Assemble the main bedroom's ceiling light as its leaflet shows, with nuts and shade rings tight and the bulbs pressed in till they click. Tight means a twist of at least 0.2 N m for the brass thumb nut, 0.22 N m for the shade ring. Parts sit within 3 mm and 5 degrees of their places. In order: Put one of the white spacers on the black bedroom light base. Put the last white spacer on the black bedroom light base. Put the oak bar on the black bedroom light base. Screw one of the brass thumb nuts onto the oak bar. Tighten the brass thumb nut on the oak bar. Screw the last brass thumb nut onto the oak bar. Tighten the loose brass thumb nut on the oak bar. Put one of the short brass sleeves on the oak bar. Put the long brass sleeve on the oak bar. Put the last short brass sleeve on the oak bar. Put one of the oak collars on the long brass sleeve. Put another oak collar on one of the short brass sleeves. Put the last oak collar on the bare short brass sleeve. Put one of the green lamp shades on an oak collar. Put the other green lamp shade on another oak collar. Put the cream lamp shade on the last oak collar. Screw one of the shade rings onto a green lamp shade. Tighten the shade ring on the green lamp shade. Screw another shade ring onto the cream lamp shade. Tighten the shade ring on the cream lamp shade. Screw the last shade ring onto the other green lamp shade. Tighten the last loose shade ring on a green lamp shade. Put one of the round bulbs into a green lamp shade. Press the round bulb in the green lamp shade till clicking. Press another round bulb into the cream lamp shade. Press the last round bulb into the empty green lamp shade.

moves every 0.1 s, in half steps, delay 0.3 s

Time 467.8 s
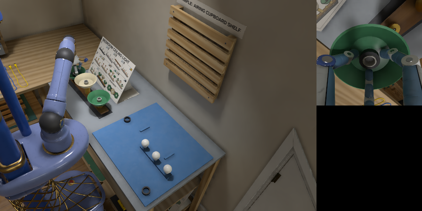C544 R384774602501600499458500409046t500469646i527515646m473516647e400689525

Rt500516494i480488491m521488490
Rt500518493i477487489m524487488
Rt500516494i479488490m522488489
Rt500513495i482490492m519489491
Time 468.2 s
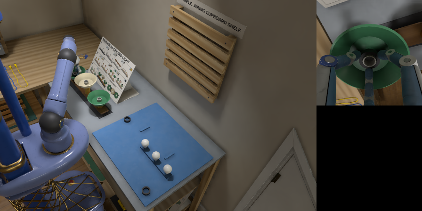C544 R384774602502600499489500401037t500474646i523513646m476513646e402690526

R500500500500528500500t500510496i486492494m515492493
R500500500500574500500t500508497i488493495m513493495
R500500500500608500500t500507497i489494495m512493495
R500500500500622500500m511493495
R500500500500622500500e471494495
R500500500500622500500t500510496i486493494m514492494
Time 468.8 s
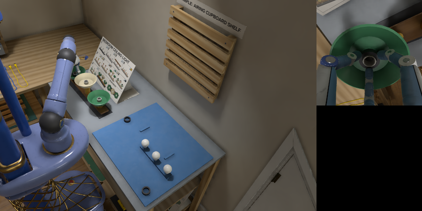C544 R384774602502600499466500406037t500474646i523513646m476514646e401690525

R500500500500624500500t500512496i483492493m516490493
R500500500502624500500t500513495i481491492m518489492
R500500500502622500500
R500500500500622500500i482491492m517490492
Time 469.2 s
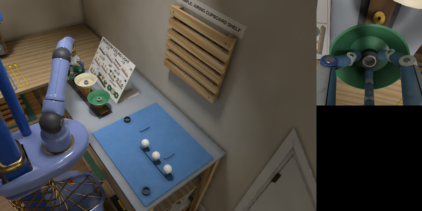C544 R384774602502600499406501466037t500474645i524513646m477513646e396689525

R500500500500624500500t500512495i483492492m516491492
R500500500500622500500t500511496i484492493m515491493
R500500500502622500500
R500500500502622500500
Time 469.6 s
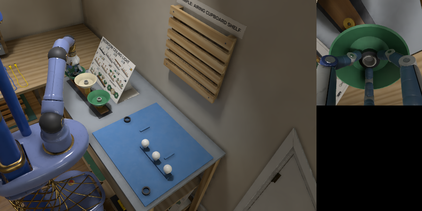C544 R384774602501600499415502552037t500474645i523513646m477513646e391688524

R500500500500624500500i485493494
R500500500500622500500t500511496
R500500500502624500500m514492494e469504498
R500500500502622500500
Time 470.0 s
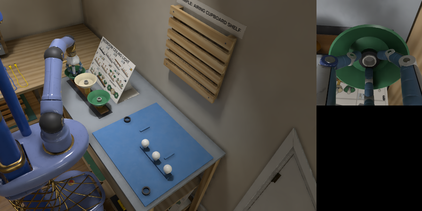C544 R384774602502600500486500599037t500474646i523513645m477513646e386688524

R500500500500622500500
R502500500500622500500
R502500500500622500500t500510496i486494494
R500500500502622500500
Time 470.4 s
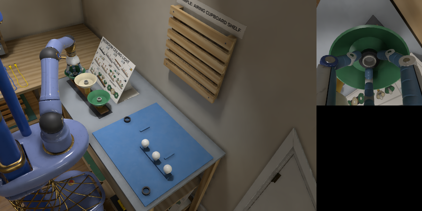C544 R384774602501600500568499573037t500474646i523513645m476513646e381689523

R500500500502622498500
R500500500500622498500
R502500500500622500500t500511496i485493494m515492493
R502500500500622500500e473512499
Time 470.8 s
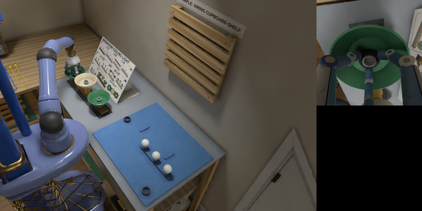C544 R384774602501600499600499504037t500474646i523513645m476513646e376690523

R500500498500622500500
R500500500500622500500
R500500498500596500500t500506498i492496497m508495497
R500500500500550498500t500499500i499500500m500499500
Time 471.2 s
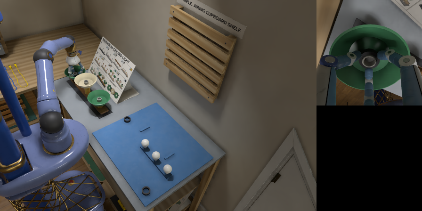C544 R383774602501600500558499418037t500474646i523513645m476513646e372692523

Ri501500500m499500500
Rt500499500i501501500m499501500
Rt500498500i501501500m498501500
Rt500497500i502502500m498501500
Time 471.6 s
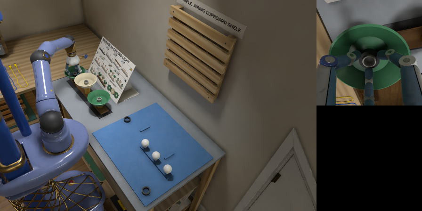C544 R383774602501600500496500400039t500473646i524513646m476513646e368694523

Rt500497500m498501500
Ri502501500m498501500
Rt500498500i502501500m498501500
Rm499501500
R500500498500474500500t500498501m499501500
R500500498500428500500i501500501
R500500500500392500500
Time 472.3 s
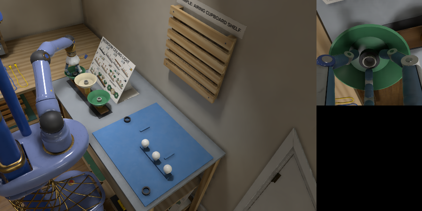C544 R383774602502600500496500400047t500469646i527516646m472515646e368694523

R500500500500378502500i501500500
R500498500500376500500
R502498500500378500500e516494501
R500498500498378500500
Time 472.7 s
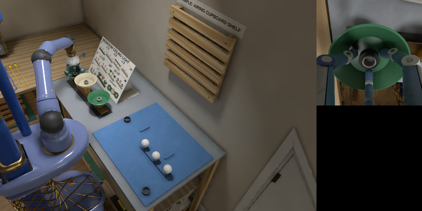C544 R383774602502600500539499408051t500466647i529516647m471516647e370693523

R500502500498378500500
R502500500500404500500t500505500i495498500m504498500
R500500500500450500500i492496500
Rt500505500i496498500m504498500
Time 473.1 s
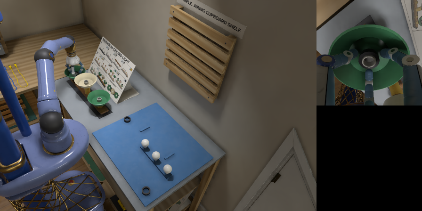C544 R384774602501600500592499462051t500466647i529516646m471516647e374691523

Rt500505500i496498500m504498500
Rt500505500i501500500m504498500
Rt500507497i492495497m508496497
Rt500520491i476486487m524486487
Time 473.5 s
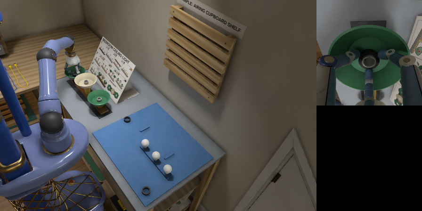C544 R384774602502600499599498516041t500471647i524514646m474515647e377690524

Rt500529484i465479476m535480476
Rt500524488i471483482m529483482
Rt500524488i471482482m530483482
hold
hold
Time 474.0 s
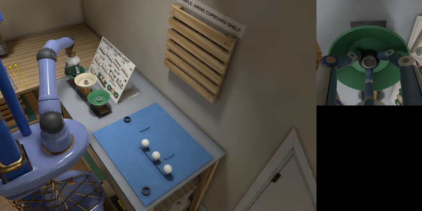C544 R384774602501600499599499516036t500474646i522513646m477513646e377690524

R502498500500506500500
R502498500500516500500
R502498500500526500500
R502498500500534500500t500527486i466481478m532480478
R500498500502542500500t500528485i466481477m533480477
R500498500502548500500t500530484i464480475m535479475
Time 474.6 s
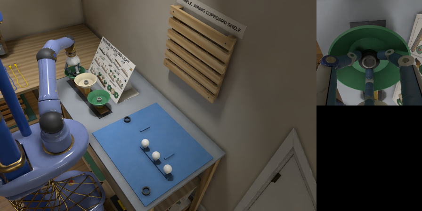C544 R384774602501600499599499511036t500474646i522513646m477514646e377690524

R502496500500546500500t500531482i462479472m537478472
R502496500500542500500t500532482i461479471m537477472
R502496500500540500500t500533481i460478469m538476470
R502496500500536500500
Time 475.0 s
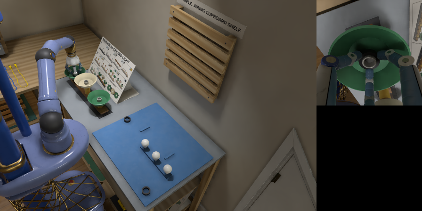C544 R384774602501600500598499482036t500474646i522513646m478514646e375691523

R502496500500534500500
R502496500500532500500
R502496500500530500500
R502496500500526500500
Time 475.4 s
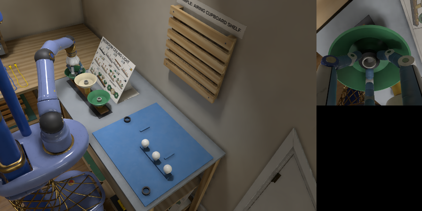C544 R383774602501600499589499455035t500475646i522512646m478514646e374691523

R500496500500524500500
R502496500502524500500i458481469m536474470
R502496500502522500500
R502496500500520500500
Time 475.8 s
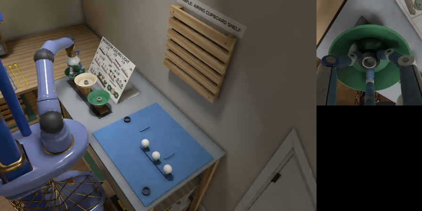C544 R383774602501600499578499437035t500475646i523511646m479515646e373692523

R502496502500520500500
R502496500500518500500
R502496500500518500500i457482469m535472470
R502496500500516500500
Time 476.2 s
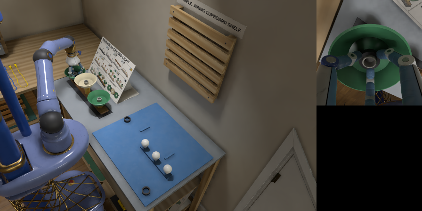C544 R383774602501600500567499426035t500475646i524511646m479515645e372692523

R502496502500514500500
R502496502500514500500i457484469m533471471
R502496500500514500500
R502496500500514500500
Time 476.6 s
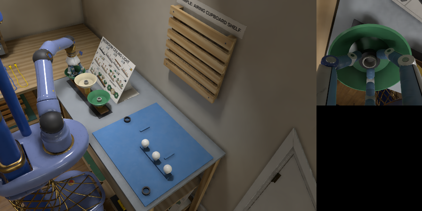C544 R383774602501600500559499419035t500475646i524511646m480515645e372692523

R502496500500512500500
R502496500500512500500t501533481i456485469
hold
Rt501533481m532470471
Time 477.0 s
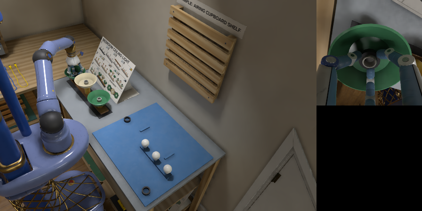C544 R383774602501600499552499415035t500475646i524511646m480515645e371693523

hold
Rt501532481i455486469m532469470
Rt501525487i463485477m529477478
Rt500509496i486496495m510491495
Rt500499500i500500501m500500501
Rt500499500i500501500m499500500
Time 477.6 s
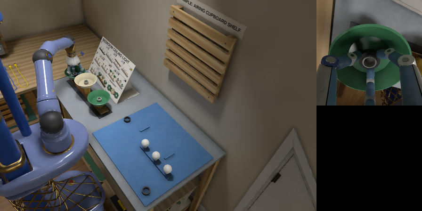C544 R383774602501600499549499413035t500475646i524511646m480515645e371693523

Rt500499500i501501500m498500500
Rt500499500i501502499m499500499
R500500500t500496500i503503500m496501500
Rt500495500i503504500m494500500
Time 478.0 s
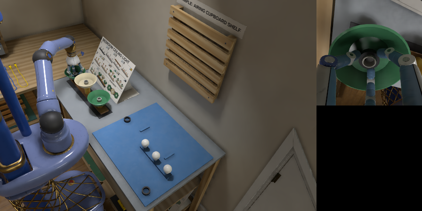C544 R384774602501600499548499412040t500472646i526511647m478517647e371693523

Ri502504500
Ri501503500m497499500
R500496500
R500476500
R500452498
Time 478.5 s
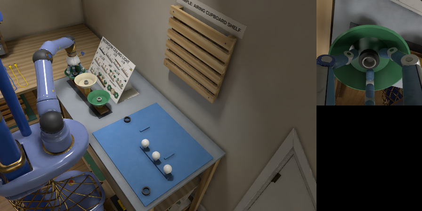C544 R384774602501600499548499412049t500467646i529515646m472518646e371693524

R500428498
R502418498t500498500i502501500m498501500
R513428491500494500500
R525446479500486500500e504470481
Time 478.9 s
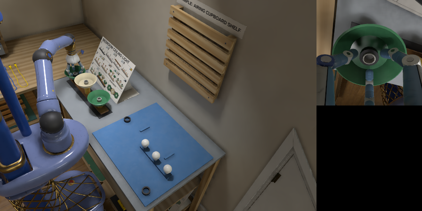C544 R384769602501600500548499412051t500466646i529516646m471517646e372691523

R547462460500470500500
R566472443500452500500
R586480427498432500500
R595488419498418498500
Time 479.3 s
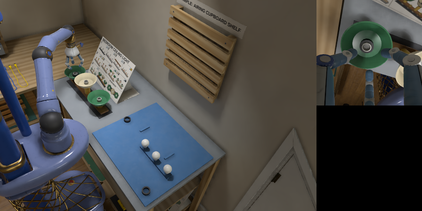C544 R385756601501600500550500413054t500465646i530517646m470518646e374685519

R598494416498410498500
R598498416500406498500
R600502416498406498500
R598506416498408498500
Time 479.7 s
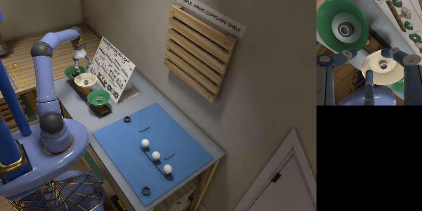C544 R400751588500600500579500439055t500464646i531517646m470518647e380672508

R598510418498406500500
R600512416498406500500
R598514416498408498500
R596516419500406498500
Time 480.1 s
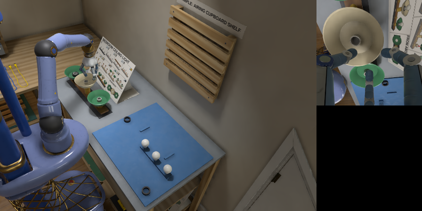C544 R420751570501600500600499501055t500464646i531517646m469518647e392662497

R598520418498406500500
R598524418498406500500
R596528419500406498500e537500489
R593532419500408498500
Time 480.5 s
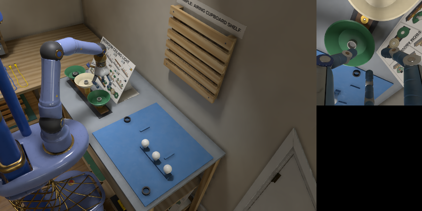C544 R443754550500600500571500570055t500464646i531517646m469518647e402658488

R591540422498412498500
R590548426498418498500
R577556436500434498500
R559562448500450500500
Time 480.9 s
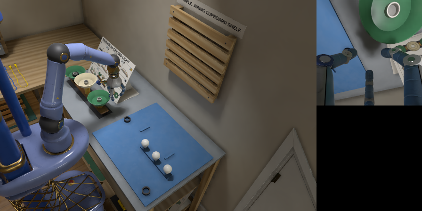C544 R463760533500600500512500599055t500464646i531517646m469518647e410658485

R537562469500470498500
R518554486500486498500
R503530495
hold
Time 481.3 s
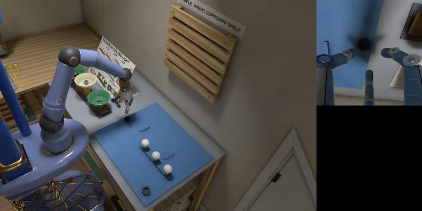C544 R479772519499600499463500593055t500464646i531517646m469518647e422662486

R500500500
hold
R500502502
R500512502
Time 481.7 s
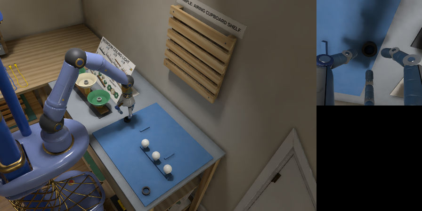C544 R481779517500600499457501591055t500464646i531517646m469518647e426664488

R498528502
R500542500
R500548500t500502500i498499500m502498500
R500544498t500504500i496498500m504497500
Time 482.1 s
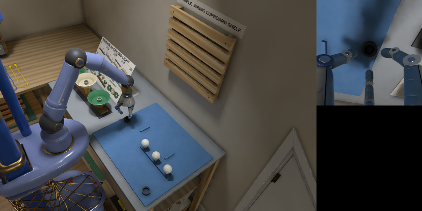C544 R482780517500600499458501591055t500464646i531517646m469518647e426665489

R498534500t500504500
R500518500t500504500i496498500m504498500
Rt500504500i496498500m504498500
Rt500504500i496498500m504498500
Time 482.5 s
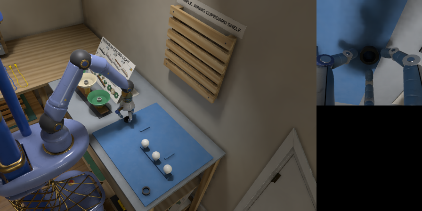C544 R482789517500600499458501591051t500466646i529516646m471517646e430668492

Rt500504500i496498500m504498500
Rt500499500i501500500m504498500
Rt500505498i493496497m507496497
R498496500500498500500t500511496i485492494m514492494
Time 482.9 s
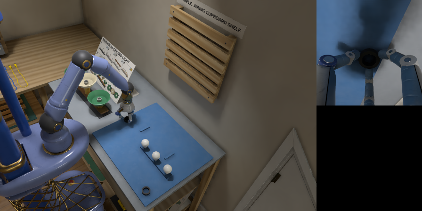C544 R482792517500600499458501591041t500471646i525514646m476514647e432669493

R496480503500490500500t500517493i479489490m519489490
R491460508500478500500t500516494
R482438524500458500500
R469426542500438500500i481489491e459472479
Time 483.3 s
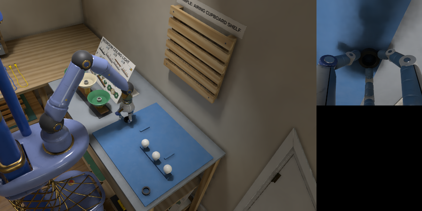C544 R481792517500600499457501590038t500472646i524513646m478513646e431669493

R453418564500422500500e456474484
R444418578500412500500
R435422586498410502500
R427428589498410502500
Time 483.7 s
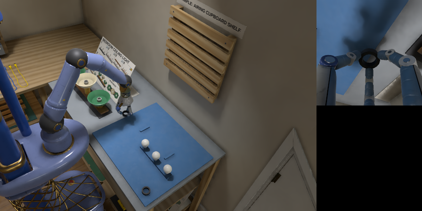C544 R478780522501600499433501574037t500473646i523513646m478513646e425664488

R419434587500408500500
R412440582500408500500
R405446577500408502500
R396452573500410502500
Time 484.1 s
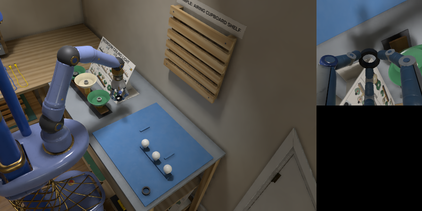C544 R467765537500600499404501527037t500473646i523513646m478513646e418660486

R390460564500410502500
R382468555500410502500
R379480549500410502500
R382494543500416500500e475504521
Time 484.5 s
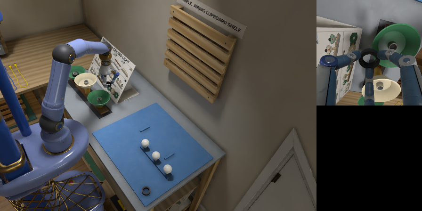C544 R445752556501600499411500454037t500473646i523513646m478513646e413659487

R402514533500428500500e478508525
R423532525500444502500
R458546516500468502500
R483546507500486502500
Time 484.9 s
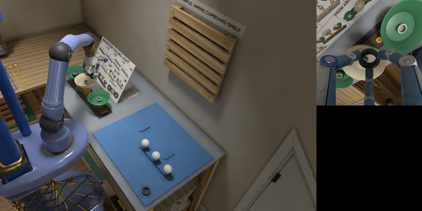C544 R421747567501600499457500410037t500473646i523513646m478513646e409660491

R494530501
hold
R500500500502500500500
hold
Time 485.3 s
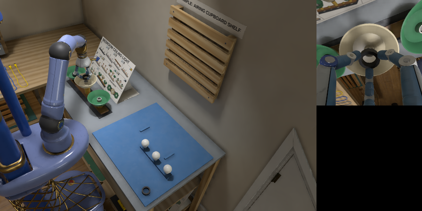C544 R410756571501600499484499401037t500473646i523513646m478513646e407663496

hold
R500512500
R500524498
R500526498
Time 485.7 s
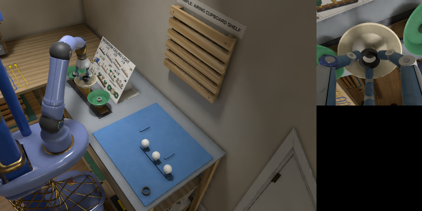C544 R410757571501600499484500401037t500473646i523513646m478513646e407663496

R500520498
R500518500m518488491
R500518500
R500512500
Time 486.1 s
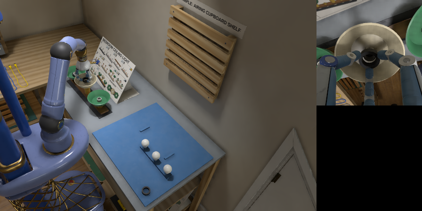C544 R409761571501600499484499401037t500473646i523513646m478513646e408664497

hold
hold
R500500502500550500500t500517493i478486489m521487489
R500500502500600500500t500518493m522486488
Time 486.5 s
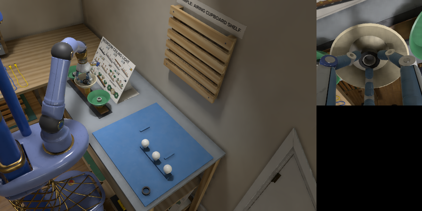C544 R409764571501600499484500401037t500473646i523514646m478513646e408664499

R500500502500622500500i477486488
R502500502500624500500
R502500502500624500500
R502500502500624500500e470500504
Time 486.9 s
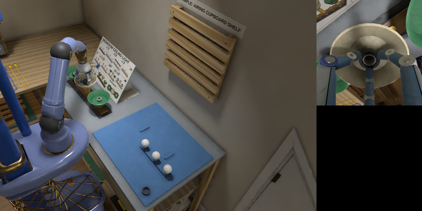C544 R409764571501600499452500412037t500473646i524513646m478513646e407664499

R502500500500624500500
R502500500500624500500
R502502500500622500500
R502502500500622500500
